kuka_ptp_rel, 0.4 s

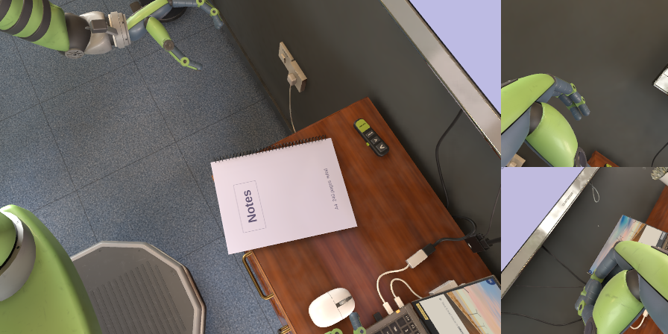R joints -1 20 -14 145 -10 -72 75, 606 -250 268, 80 59 -9, 59 -81 -1, 0, tips 22 48 91, 15 41 144, 6 33 82. L joints 13 17 -15 131 -46 -55 74, 632 317 255, 61 -71 -35, -79 -58 -21, 80, tips 15 8 144, 23 -87 144, 6 -87 144. Torso joints 511. Camera 485 -152 944, 14 28 -95, 88 -47 -1

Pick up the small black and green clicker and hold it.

R: SET_middle({middle_x 0.1, middle_y 0.5, middle_z -1.1})
L: PTP_REL {A1 -8.44, A2 7.26, A3 1.45, A4 -11.81, A5 6.17, A6 16.66, A7 -9.07}
L: GRIP(65.0)
L: SET_thumb({thumb_x -0.2, thumb_y -7.1, thumb_z 1.1})
L: SET_index({index_x 0.0, index_y 2.9, index_z 0.0})
L: SET_middle({middle_x 0.0, middle_y 2.9, middle_z 0.0})
